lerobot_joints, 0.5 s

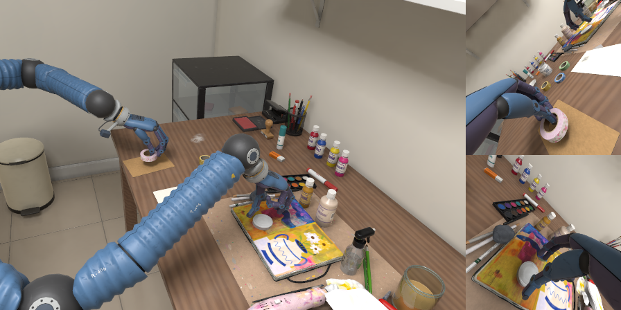R joints 75 30 -38 69 37 -80 23, 1013 -352 820, 0 -1 -100, 100 -9 0, 71, tips 15 -2 142, 24 84 142, 6 84 142, -9 31 71. L joints 86 38 -78 111 33 -67 63, 811 46 803, 28 -8 -96, -92 25 -30, 8, tips 15 -31 144, 22 -54 141, 6 -55 141, -10 -51 137. Torso joints 207. Camera 561 -953 1453, 41 74 -53, 90 -43 10
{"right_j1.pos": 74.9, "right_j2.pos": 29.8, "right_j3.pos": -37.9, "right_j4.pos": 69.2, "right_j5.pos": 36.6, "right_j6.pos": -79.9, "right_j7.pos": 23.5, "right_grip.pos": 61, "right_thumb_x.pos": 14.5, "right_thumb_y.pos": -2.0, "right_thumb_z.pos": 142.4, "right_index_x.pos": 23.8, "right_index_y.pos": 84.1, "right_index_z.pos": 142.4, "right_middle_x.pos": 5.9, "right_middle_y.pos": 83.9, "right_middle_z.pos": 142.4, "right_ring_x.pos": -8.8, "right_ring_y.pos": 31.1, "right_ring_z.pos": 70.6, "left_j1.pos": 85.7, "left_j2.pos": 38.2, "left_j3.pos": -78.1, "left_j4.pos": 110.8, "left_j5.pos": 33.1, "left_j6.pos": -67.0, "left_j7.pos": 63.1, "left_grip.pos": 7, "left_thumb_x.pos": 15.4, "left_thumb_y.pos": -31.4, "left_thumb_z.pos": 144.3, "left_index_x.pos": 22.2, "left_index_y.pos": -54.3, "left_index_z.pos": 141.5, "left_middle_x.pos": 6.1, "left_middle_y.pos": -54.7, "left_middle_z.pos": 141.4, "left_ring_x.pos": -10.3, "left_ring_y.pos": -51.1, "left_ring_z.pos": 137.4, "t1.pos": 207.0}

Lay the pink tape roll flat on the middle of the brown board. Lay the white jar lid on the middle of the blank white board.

{"right_j1.pos": 73.6, "right_j2.pos": 30.1, "right_j3.pos": -38.4, "right_j4.pos": 69.3, "right_j5.pos": 37.0, "right_j6.pos": -78.2, "right_j7.pos": 24.1, "right_grip.pos": 61, "right_thumb_x.pos": 14.7, "right_thumb_y.pos": -1.9, "right_thumb_z.pos": 143.0, "right_index_x.pos": 23.7, "right_index_y.pos": 84.2, "right_index_z.pos": 142.4, "right_middle_x.pos": 5.8, "right_middle_y.pos": 84.1, "right_middle_z.pos": 142.5, "right_ring_x.pos": -8.7, "right_ring_y.pos": 31.1, "right_ring_z.pos": 70.7, "left_j1.pos": 84.6, "left_j2.pos": 38.1, "left_j3.pos": -78.5, "left_j4.pos": 110.5, "left_j5.pos": 31.9, "left_j6.pos": -66.4, "left_j7.pos": 63.4, "left_grip.pos": 0, "left_thumb_x.pos": 15.3, "left_thumb_y.pos": -34.3, "left_thumb_z.pos": 144.3, "left_index_x.pos": 22.4, "left_index_y.pos": -52.3, "left_index_z.pos": 140.4, "left_middle_x.pos": 6.1, "left_middle_y.pos": -53.7, "left_middle_z.pos": 140.4, "left_ring_x.pos": -10.3, "left_ring_y.pos": -51.1, "left_ring_z.pos": 137.5, "t1.pos": 208.3}
